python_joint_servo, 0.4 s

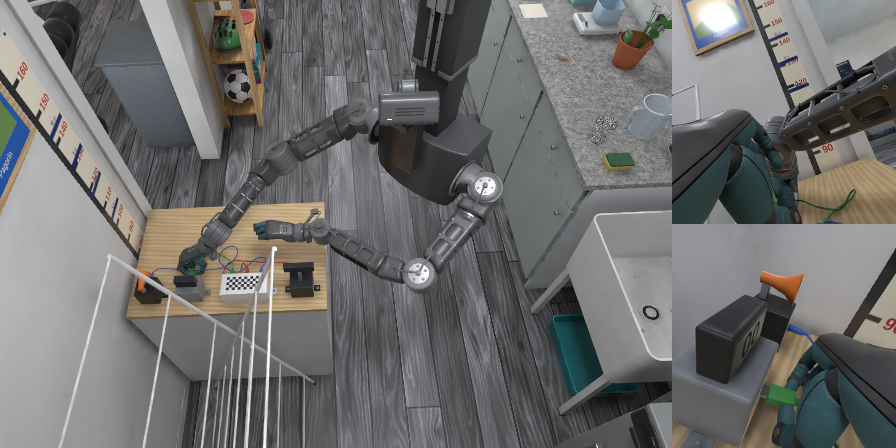R joints 61 34 -60 52 29 -54 78, 773 -402 25, 26 13 -96, 67 -74 8, 1, tips 16 36 105, 18 60 108, 7 44 63, -10 43 55. L joints 68 6 -90 88 -11 -32 96, 532 -274 158, 34 -64 -69, -59 42 -69, 11, tips 17 -28 106, 17 -66 108, 6 -43 74, -10 -40 66. Torso joints 311. Base. Camera 975 535 1524, -39 -39 -83, -68 73 -2
right.servo_j([1.070, 0.597, -1.048, 0.906, 0.504, -0.949, 1.366])
right.gripper.move(0.001)
right.move_thumb(0.016, 0.036, 0.105)
right.move_index(0.018, 0.060, 0.108)
right.move_middle(0.007, 0.044, 0.063)
right.move_ring(-0.010, 0.043, 0.055)
left.servo_j([1.188, 0.100, -1.562, 1.535, -0.196, -0.560, 1.674])
left.gripper.move(0.011)
left.move_thumb(0.017, -0.028, 0.106)
left.move_index(0.017, -0.066, 0.108)
left.move_middle(0.006, -0.043, 0.074)
left.move_ring(-0.010, -0.040, 0.066)
torso.move(0.311)
base.move(0.000, 0.000, 0.000)

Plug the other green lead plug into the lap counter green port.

right.servo_j([1.087, 0.561, -1.047, 0.873, 0.505, -0.964, 1.372])
right.gripper.move(0.000)
right.move_thumb(0.022, 0.060, 0.088)
right.move_index(0.025, 0.032, 0.085)
right.move_middle(0.007, 0.045, 0.063)
right.move_ring(-0.010, 0.043, 0.056)
left.servo_j([1.191, 0.104, -1.563, 1.537, -0.194, -0.557, 1.673])
left.move_index(0.017, -0.066, 0.107)
